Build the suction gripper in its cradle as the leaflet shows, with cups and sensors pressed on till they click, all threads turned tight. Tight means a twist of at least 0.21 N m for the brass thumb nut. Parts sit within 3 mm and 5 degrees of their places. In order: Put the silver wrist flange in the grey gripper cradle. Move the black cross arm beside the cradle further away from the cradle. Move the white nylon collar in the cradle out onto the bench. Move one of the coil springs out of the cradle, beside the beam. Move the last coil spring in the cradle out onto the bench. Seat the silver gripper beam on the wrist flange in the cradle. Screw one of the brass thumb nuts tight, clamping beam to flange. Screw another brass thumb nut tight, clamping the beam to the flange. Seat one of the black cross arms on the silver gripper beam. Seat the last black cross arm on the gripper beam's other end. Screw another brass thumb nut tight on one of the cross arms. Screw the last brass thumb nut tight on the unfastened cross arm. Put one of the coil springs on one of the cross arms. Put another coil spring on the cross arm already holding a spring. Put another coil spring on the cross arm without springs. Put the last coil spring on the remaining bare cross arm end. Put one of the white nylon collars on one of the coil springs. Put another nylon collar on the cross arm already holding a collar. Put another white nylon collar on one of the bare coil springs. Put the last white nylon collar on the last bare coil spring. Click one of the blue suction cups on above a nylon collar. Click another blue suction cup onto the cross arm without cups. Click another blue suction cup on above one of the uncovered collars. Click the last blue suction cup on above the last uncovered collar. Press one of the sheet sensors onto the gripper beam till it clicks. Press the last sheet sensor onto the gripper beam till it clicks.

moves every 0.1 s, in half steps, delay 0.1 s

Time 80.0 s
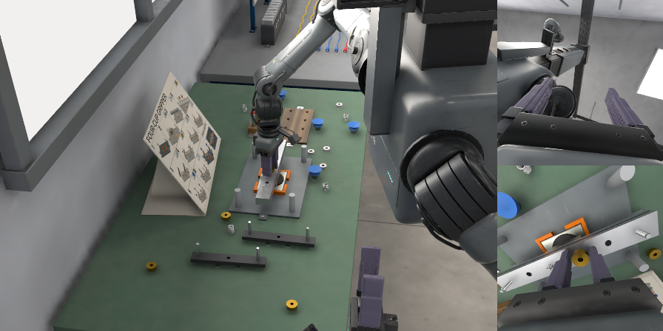C534 R506777655500600500467500406034e554651652 L539664432508405531486468406094e623713433

R500500500500390500500
R500500500500390500500
R500500500500392500500
R500500500500390500500
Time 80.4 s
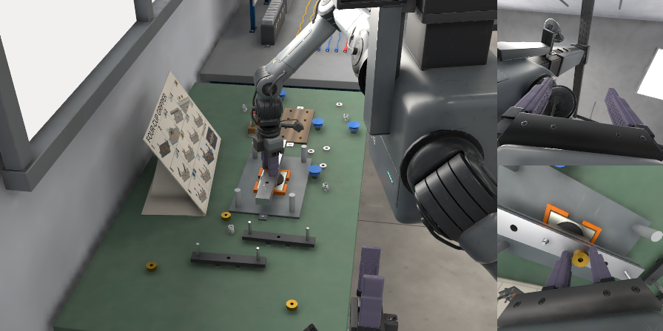C534 R506777655500600500548500413034e554651652 L539664432508405531486468406094e623713433

R500500500500390500500
R500500500500392500500
R500500500500392500500
R500500500500390500500
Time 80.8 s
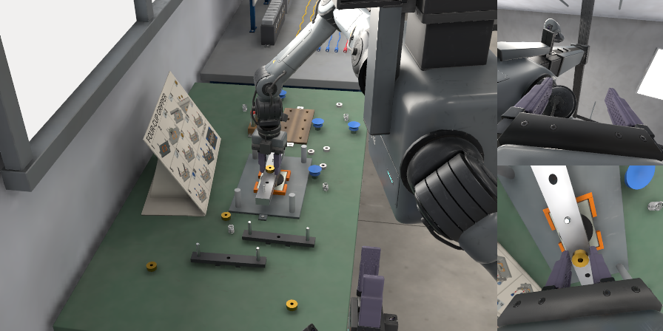C534 R506777655500600500598500478034e554651652 L539664432508405531486468406094e623713433

R500500500500390500500
R500500500500390500500
R500500500500392500500
R500500500500392500500
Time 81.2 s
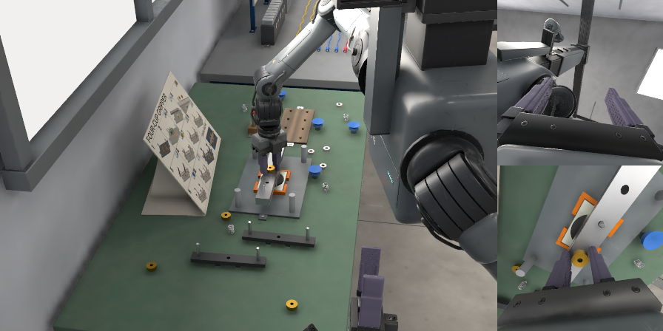C534 R506777655500600500581500559034e554651652 L539664432508405531486468406094e623713433

R500500500500390500500
R500500500500390500500
R500500500500392500500
R500500500498392501500
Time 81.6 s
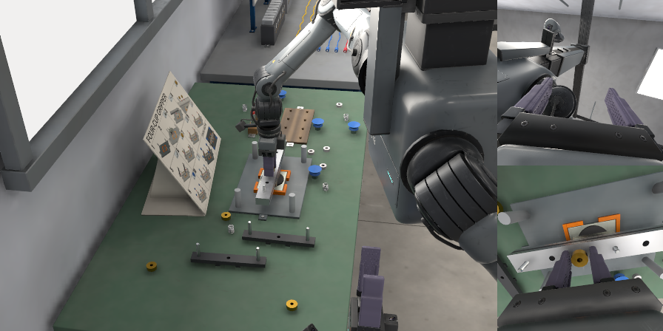C534 R506777655500600500510500600034e554651652 L539664432508405531486468406094e623713433

R500500500498390501500
R500500500500390500500
R500500500500392500500
R500500500500398500466
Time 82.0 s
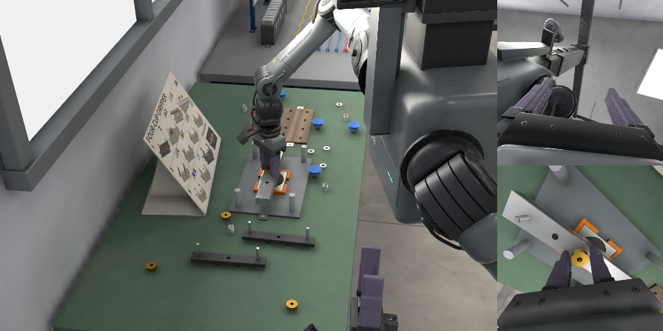C534 R506777655500600500432500573034e554651652 L539664432508405531486468406094e623713433

R500500500500438500500
R500500500500480500500
hold
hold
